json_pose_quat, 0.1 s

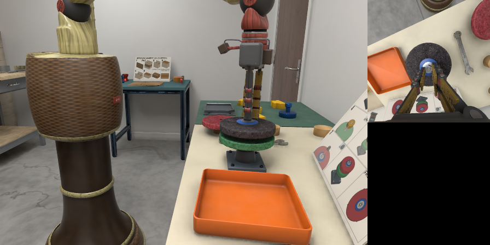R 778 -297 153, 0 0 -100, 17 98 0, 18. Camera 799 -1010 324, -27 92 -28, 96 28 0
{"arm": {"position": [0.778, -0.297, 0.153], "rotation": [0.001, -0.087, -0.996, -0.002], "gripper": 0.018}}

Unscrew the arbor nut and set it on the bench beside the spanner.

{"arm": {"position": [0.777, -0.296, 0.153], "rotation": [0.002, 0.136, -0.991, -0.002], "gripper": 0.000}}
